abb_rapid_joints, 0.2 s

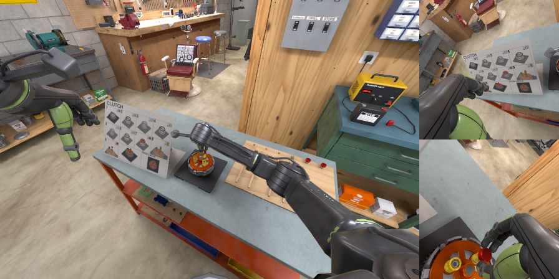R joints 55 16 -58 78 17 -87 69, 610 -105 116, 1 0 -100, 93 -37 1, 21, tips 16 30 124, 24 65 125, 5 67 125, -10 42 56, -22 42 51. L joints 103 53 -66 122 81 -101 65, 423 193 427, 0 -1 -100, -100 0 0, 96, tips 15 12 123, 21 -106 124, 4 -106 125, -13 -107 122, -28 -104 102. Torso joints 462. Base. Camera 105 -18 657, 72 -17 -67, -22 -97 0
T_ROB_R: MoveAbsJ [55.2,15.8,-58.3,77.9,17.3,-86.5,68.5], vmax, fine, tool0;
T_ROB_R: g_MoveTo 21.3;
T_ROB_R: Set_thumb [16.2,29.7,123.8];
T_ROB_R: Set_index [24.1,65.4,125.2];
T_ROB_R: Set_middle [5.3,66.7,124.9];
T_ROB_R: Set_ring [-10.1,42.3,56.2];
T_ROB_R: Set_little [-21.8,41.6,50.8];
T_ROB_L: MoveAbsJ [103.3,52.8,-65.6,122.0,80.7,-101.4,65.3], vmax, fine, tool0;
T_ROB_L: g_MoveTo 96.0;
T_ROB_L: Set_thumb [15.0,12.0,123.1];
T_ROB_L: Set_index [21.1,-105.6,124.2];
T_ROB_L: Set_middle [4.0,-106.2,125.3];
T_ROB_L: Set_ring [-12.6,-106.9,121.5];
T_ROB_L: Set_little [-28.2,-104.4,102.2];
Set_torso [461.7];
Set_base [0.0,0.0,0.0];

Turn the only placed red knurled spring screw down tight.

T_ROB_R: MoveAbsJ [55.3,23.7,-59.3,82.1,30.3,-71.1,45.6], vmax, fine, tool0;
T_ROB_R: Set_thumb [16.0,29.7,124.1];
T_ROB_R: Set_index [24.0,65.0,125.1];
T_ROB_R: Set_middle [5.3,65.7,124.9];
T_ROB_R: Set_ring [-10.6,41.8,56.8];
T_ROB_R: Set_little [-21.4,41.6,50.8];
T_ROB_L: MoveAbsJ [103.3,52.9,-65.6,121.8,80.7,-101.4,65.2], vmax, fine, tool0;
Set_base [0.1,-0.1,0.0];
